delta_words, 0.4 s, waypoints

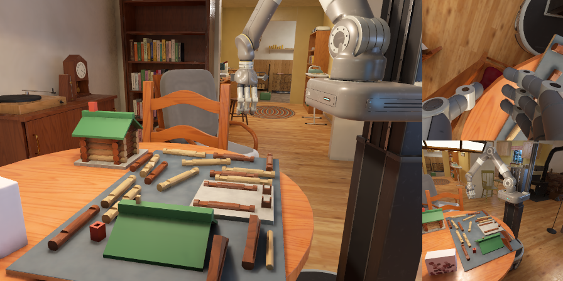R 148 221 1323, 0 100 0, 13 0 -99, 30, tips 0 -28 176, 30 25 178, 0 25 178, -30 25 178. Base. Camera 404, 0 27 96, 100 -2 0

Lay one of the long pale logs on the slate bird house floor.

R down 87 near 1 close 1t500499500i500500500m500500500r500500500 B500500500
